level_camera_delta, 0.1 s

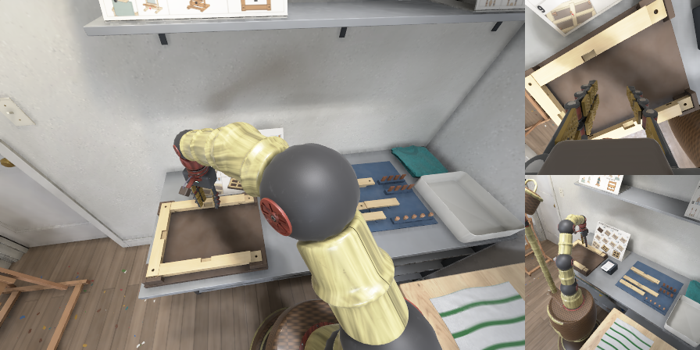R -199 634 427, -1 100 0, 96 1 -29, 50. Base. Camera 1614, 0 75 66, 100 0 0

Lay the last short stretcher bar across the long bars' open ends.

R561499523500514499500 B500500500
